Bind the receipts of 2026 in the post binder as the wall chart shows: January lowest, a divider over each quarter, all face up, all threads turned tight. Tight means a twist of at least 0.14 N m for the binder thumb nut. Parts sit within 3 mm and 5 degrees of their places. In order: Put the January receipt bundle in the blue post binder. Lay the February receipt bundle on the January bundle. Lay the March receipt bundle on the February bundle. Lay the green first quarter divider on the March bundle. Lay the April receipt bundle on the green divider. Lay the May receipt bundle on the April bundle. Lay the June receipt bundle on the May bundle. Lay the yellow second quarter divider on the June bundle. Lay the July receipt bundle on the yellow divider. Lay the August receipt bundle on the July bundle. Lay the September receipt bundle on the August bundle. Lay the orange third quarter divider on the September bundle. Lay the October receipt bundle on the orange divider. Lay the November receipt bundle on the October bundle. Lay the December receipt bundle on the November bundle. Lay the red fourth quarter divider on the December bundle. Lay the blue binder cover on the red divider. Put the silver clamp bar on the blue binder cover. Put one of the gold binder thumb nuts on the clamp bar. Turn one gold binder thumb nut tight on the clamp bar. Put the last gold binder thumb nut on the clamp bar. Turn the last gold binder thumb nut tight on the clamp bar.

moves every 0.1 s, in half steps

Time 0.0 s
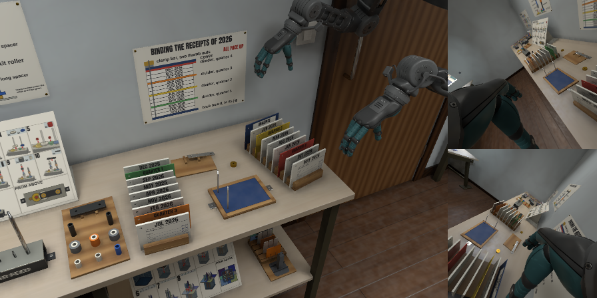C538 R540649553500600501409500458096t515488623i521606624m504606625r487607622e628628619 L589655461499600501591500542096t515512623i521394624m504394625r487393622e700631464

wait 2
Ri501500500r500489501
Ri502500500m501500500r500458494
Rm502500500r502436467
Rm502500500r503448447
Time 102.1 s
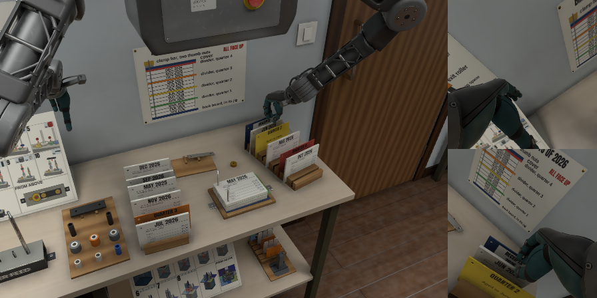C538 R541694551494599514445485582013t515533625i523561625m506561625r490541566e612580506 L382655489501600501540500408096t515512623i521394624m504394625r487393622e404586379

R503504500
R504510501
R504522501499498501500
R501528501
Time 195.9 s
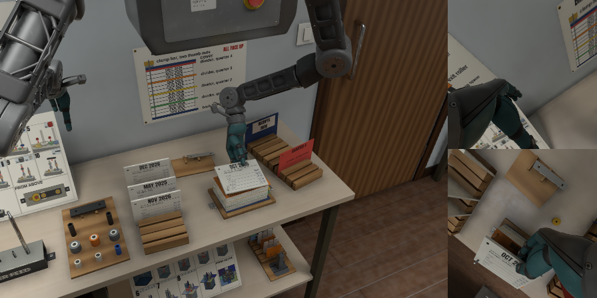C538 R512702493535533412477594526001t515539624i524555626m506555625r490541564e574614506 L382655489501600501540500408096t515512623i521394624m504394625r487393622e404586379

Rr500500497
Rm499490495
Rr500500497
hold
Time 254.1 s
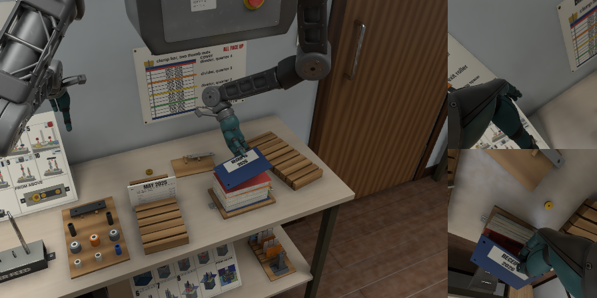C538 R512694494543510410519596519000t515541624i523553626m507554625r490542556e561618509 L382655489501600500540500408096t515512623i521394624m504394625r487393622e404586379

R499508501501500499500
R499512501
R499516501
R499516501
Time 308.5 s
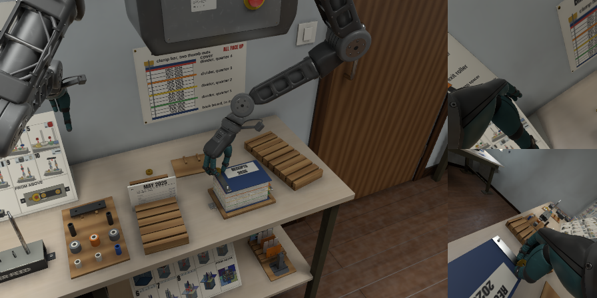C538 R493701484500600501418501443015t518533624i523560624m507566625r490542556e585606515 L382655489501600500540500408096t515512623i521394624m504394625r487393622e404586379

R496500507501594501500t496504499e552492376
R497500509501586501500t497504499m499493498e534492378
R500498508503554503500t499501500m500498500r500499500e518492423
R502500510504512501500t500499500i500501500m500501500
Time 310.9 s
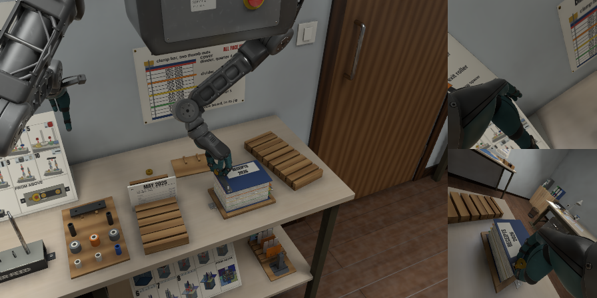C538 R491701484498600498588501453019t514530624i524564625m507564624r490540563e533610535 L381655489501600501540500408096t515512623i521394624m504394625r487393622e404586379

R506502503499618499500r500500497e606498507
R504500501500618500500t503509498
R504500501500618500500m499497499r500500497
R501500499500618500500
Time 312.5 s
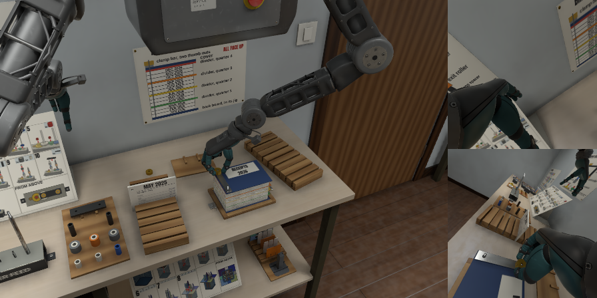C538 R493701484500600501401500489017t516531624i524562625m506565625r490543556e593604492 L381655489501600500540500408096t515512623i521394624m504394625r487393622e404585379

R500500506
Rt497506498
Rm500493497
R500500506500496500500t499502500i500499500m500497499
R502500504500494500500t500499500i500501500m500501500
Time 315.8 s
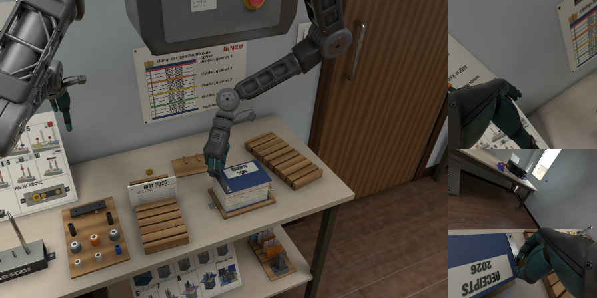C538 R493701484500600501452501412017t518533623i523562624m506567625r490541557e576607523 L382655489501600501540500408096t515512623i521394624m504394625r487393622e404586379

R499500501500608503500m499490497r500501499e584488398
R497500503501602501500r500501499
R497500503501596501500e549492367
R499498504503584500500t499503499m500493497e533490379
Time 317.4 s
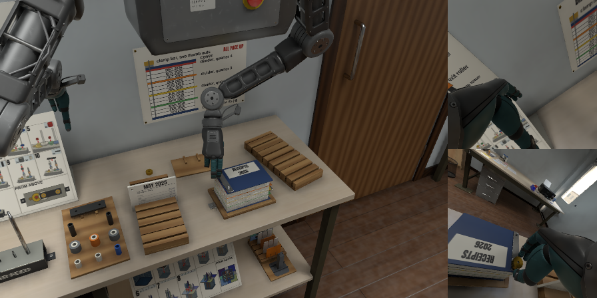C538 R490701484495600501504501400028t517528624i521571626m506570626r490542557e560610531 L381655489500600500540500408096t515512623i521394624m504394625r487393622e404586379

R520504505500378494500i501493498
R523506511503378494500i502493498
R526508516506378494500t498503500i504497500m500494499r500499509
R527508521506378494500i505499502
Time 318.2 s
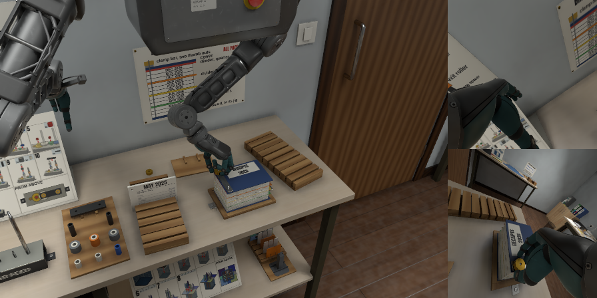C538 R492701483498600497598501482024t515527625i524570626m506561624r490541566e529610532 L382655489501600500540500408096t515512623i521394624m504394625r487393622e404586379

R504502504501600499500t501511498i499493499m500500499r500500497e577502512
R506500503500614497500t501508498m500497499
R506500503499616499500t503509498i500497499m500496499r500500497
R507500501499618499500i500496499r500500497
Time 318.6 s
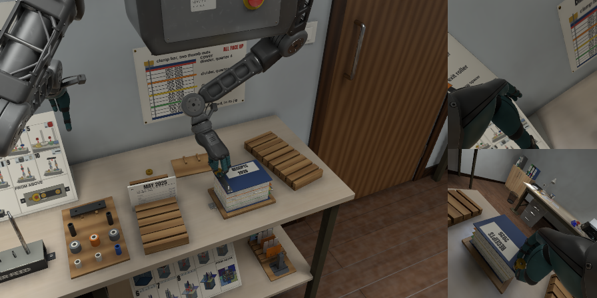C538 R492701484498600500557501418019t513530624i524564625m506563624r490541562e547611534 L381655489501600501540500408096t515512623i521394624m504394625r487393622e404586379

R504500498499618499500m500497500
R500500497499618501500r500500497
R496500499499618501500
R494500500500618503500t500505499i499503501r500501497
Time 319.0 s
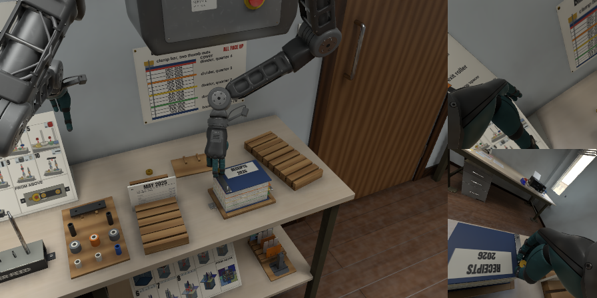C538 R493701484499600501478501402015t517533623i524560624m507566625r490541559e570608528 L382655489501600501540500408096t515512623i521394624m504394625r487393622e404585379

R496500502501614501500t499504499i499500500m499494498
R497500503501606501500t497504499m499492497r500501498
R496500504501600501500m499490497r500501499
R496498507501596501500r500501499e557492377
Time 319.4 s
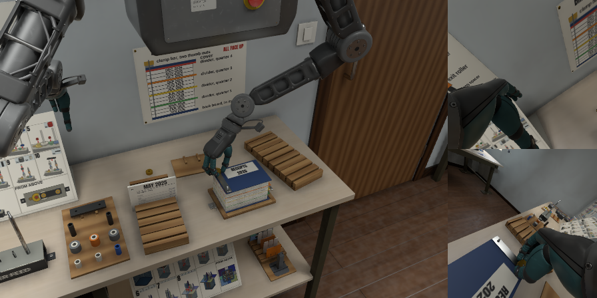C538 R493701483500600501423501437015t518534623i523560624m506566625r490542557e587606511 L382655489501600500540500408096t515512623i521394624m504394625r487393622e404586379

R497498506501594501500e542490366
R499500507501570501500t496504499m500492497e524492393
R502500507503536500500m500491497
hold
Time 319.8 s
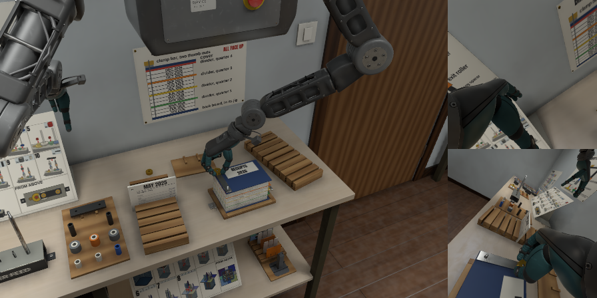C538 R493701483500600501401500487015t518533624i523561624m506566626r490543556e593605491 L381655489501600500540500408096t515512623i521394624m504394625r487393622e404586379

hold
hold
R502500504500500500500t495504498i501500500
hold
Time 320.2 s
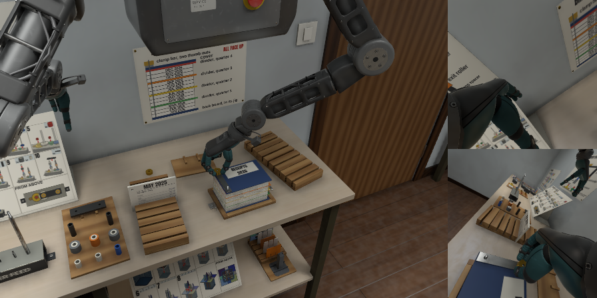C538 R493701483500600501401500490015t517533624i523561624m507566626r490543556e593605490 L381655489501600500540500408096t515512623i521394624m504394625r487393622e404586379

R502500504
hold
R501500501500500500500
hold
Rt496504499i499500500m499491496
hold
R502500504t497503500m500492497
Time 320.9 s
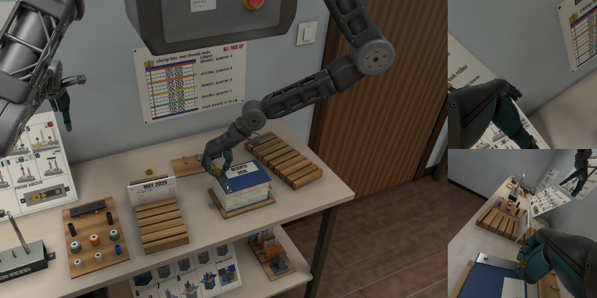C538 R493701482499600501400499490016t516532624i523561624m506565625r490543556e593605489 L381655489501600500540500408096t515512623i521394624m504394625r487393622e404586379

R502500507501496499500t499502500m500497499
R503500511503494497500t500500499i501500500m500501500
R503500511503482497500t500498499i501503500m500503500
R502500510501468499500t499496500i501504500m500503500
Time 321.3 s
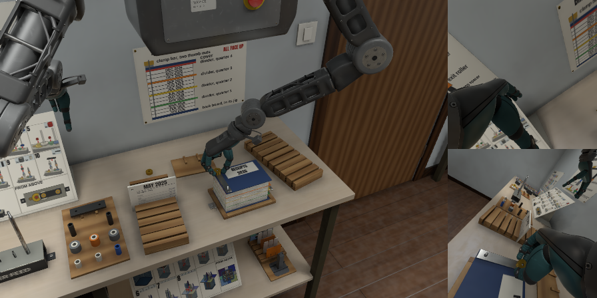C538 R493701483500600502401500486019t517531623i524562624m507568626r490543556e592605492 L382655489501600500540500408096t515512623i521394624m504394625r487393622e404586379

R502502507500460500500t499497500i500503500
R503502503500458500500
R504502498500458500500
R503502500499458499500
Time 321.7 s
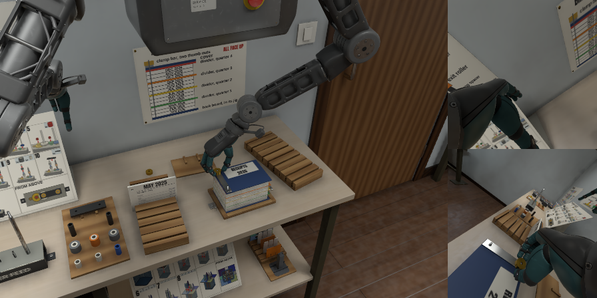C538 R492701484499600503409500459024t516528624i524566625m507569626r490543556e589605510 L382655489501600500540500408096t515512623i521394624m504394625r487393622e404586379

R503502500499460499500
R503502500499460499500i499498500
R504502498500460500500i499498499
R503502500500460500500
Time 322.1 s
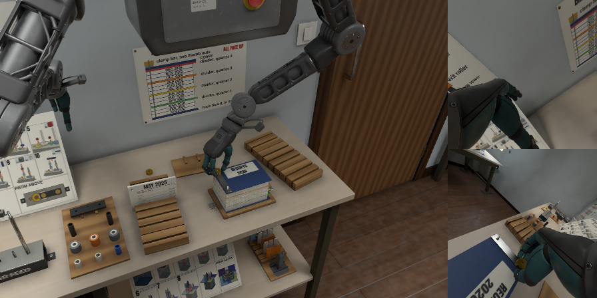C538 R492702484498600502425500433024t516529623i523566625m507570626r490543556e582604523 L381655489501600501540500408096t515512623i521394624m504394625r487393622e404586379

R503502500500472497500i500498499
R501500501500486497500
Ri500497500
hold
hold
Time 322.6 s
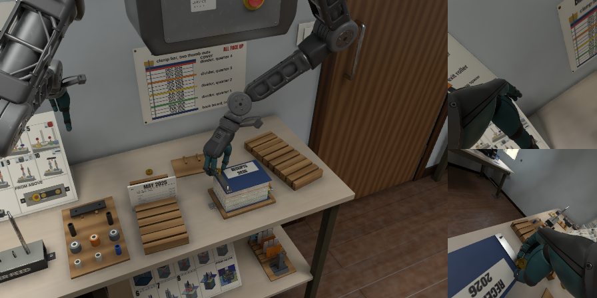C538 R493702485499600502432501427025t516528623i523566625m507570626r490543556e578604528 L381655489501600501540500408096t515512623i521394624m504394625r487393622e404586379

R499502499t499499500i500501500m500498499r500497510
R496502499t499505500i500499500m499495499r500498509
R496500499t501516496i499494499m499490497r500499505
Rt503527490i498488497m499486495r500501498
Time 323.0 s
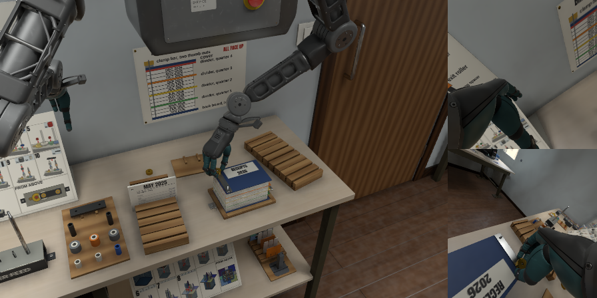C538 R492702484499600502432501427019t516531623i523565625m506566625r490540564e578605528 L382655489501600501540500408096t515512623i521394624m504394625r487393622e404586379

Rt503530486i498485495m499485493
Rt503531486i498484494m499483493r500500497
Rm500484493r500500497
Rt501530486i498483494
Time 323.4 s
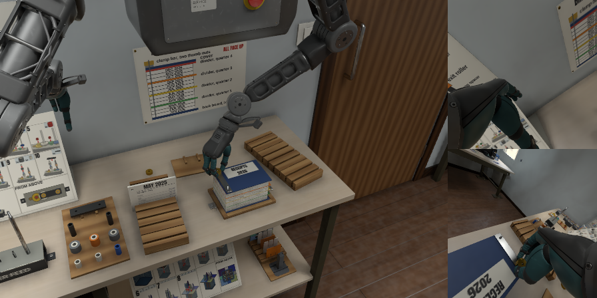C538 R492702484499600502432501427015t518533623i523564624m505564624r490541560e578605528 L382655489501600501540500408096t515512623i521394624m504394625r487393622e404586379

Rt500530486r500501497
Rt499530486
hold
R500500500500506500500i499485494r500501498
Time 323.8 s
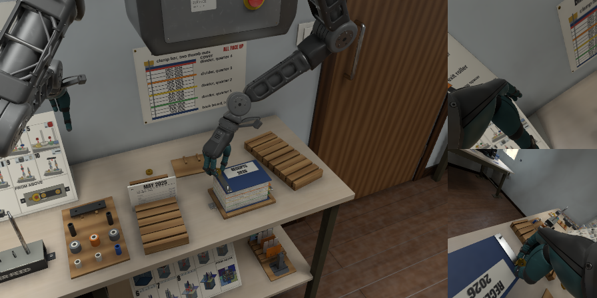C538 R492702484499600502432501427016t518533623i522563625m506564624r490542557e578605528 L382655489501600501540500408096t515512623i521394624m504394625r487393622e404586379

R500500500500520500500
R499500499500530500500
R499498499500532500500
R497498500500528500500
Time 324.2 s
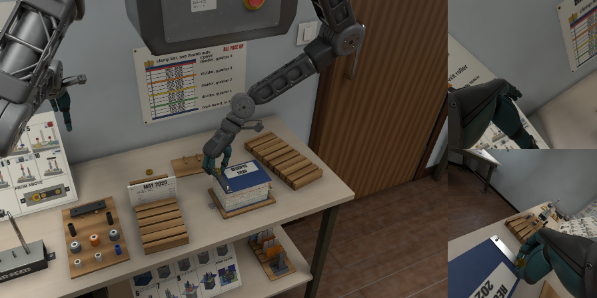C538 R492702484500600502420501440015t517533623i524562624m506564625r490543556e582605522 L382655489501600501540500408096t515512623i521394624m504394625r487393622e404586379

R497498500501526501500t499527488i498489497m499486494r500501500
R497498500501524501500t498521492i499493498m500489496
R497498500500522500500t499524490i498491497m500487495
R496498502500520500500t500527488i498489496m500485493
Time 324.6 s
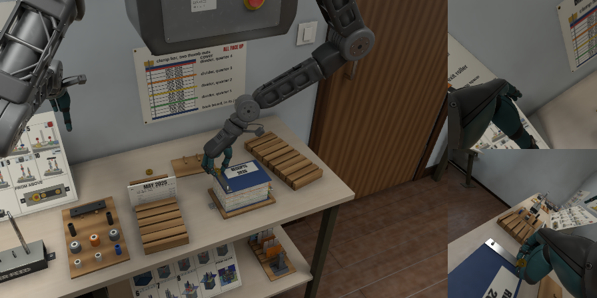C538 R492702484500600502411501454016t515533623i524562624m507565625r490544556e587605514 L382655489501600501540500408096t515512623i521394624m504394625r487393622e404586379

R496498502500520500500t501526489i498490497m499485494
R496498502501520501500t502527488i498489496m499484493
R494498503501520501500t503530486i498488496m498483492
R494498503501520501500
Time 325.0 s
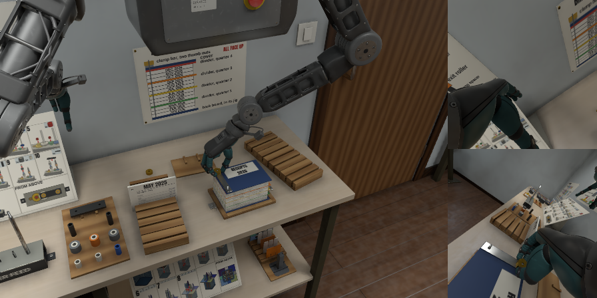C538 R493702484500600502406501467015t514533623i524561624m507565625r490544556e590606506 L382655489501600500540500408096t515512623i521394624m504394625r487393622e404586379

R494498503500520500500
R494498503500520500500
R494498503501520501500
R494498503501520501500
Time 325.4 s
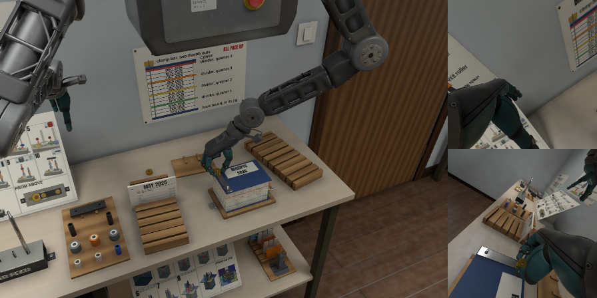C538 R493702484500600502402501481015t514533623i524561624m505565625r490544556e591605497 L382655489501600500540500408096t515512623i521394624m504394625r487393622e404586379

R494498503501520501500
R493498504500520500500
R493498504500520500500
R493498504501520501500
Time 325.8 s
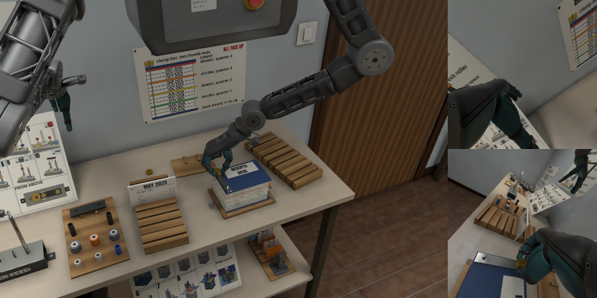C538 R493702484501600501400501494015t514533623i524561624m505565625r490544556e592605488 L382655489501600500540500408096t515512623i521394624m504394625r487393622e404586379

R493498504501520501500
R496498504501514501500
R496498504503508500500
hold
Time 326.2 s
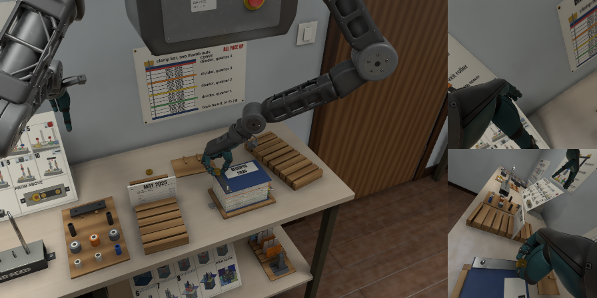C538 R493702483501600502400500505015t514533623i524561624m505565625r490544556e592604480 L382655489501600500540500408096t515512623i521394624m504394625r487393622e404586379

hold
R494498506500500500500
hold
hold
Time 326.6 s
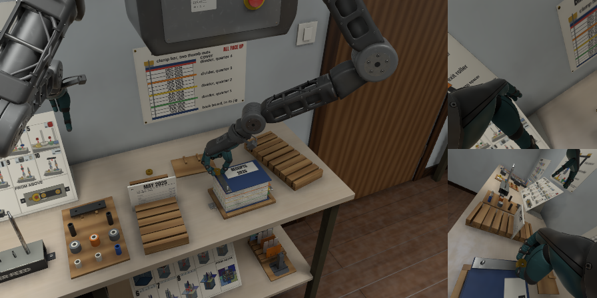C538 R493702483501600502400501505015t514533623i524561624m505565625r490544556e592604479 L382655489501600500540500408096t515512623i521394624m504394625r487393622e404586379

R499500501
hold
hold
hold
R499500501t504531486i497488495m501483492
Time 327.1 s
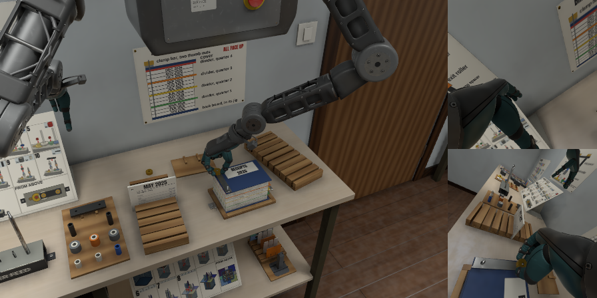C538 R493702483501600502400501505015t514533623i524561624m505565625r490544556e592604479 L382655489501600500540500408096t515512623i521394624m504394625r487393622e404586379

hold
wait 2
Rt503529487m499484493
R497498503500498500500t501515495i499494498m500492497
R497498506t500499500i500501500m500500501
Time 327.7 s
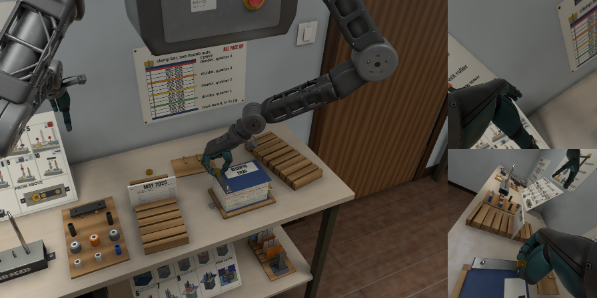C538 R493702483501600502400501505015t515533623i523561624m506565625r490544556e592604479 L382655489501600500540500408096t515512623i521394624m504394625r487393622e404586379

R497498506500498500500t500498500i500502500m500502500
Rt500497500i500504500m500505500
Rt499498499
Rm500501500
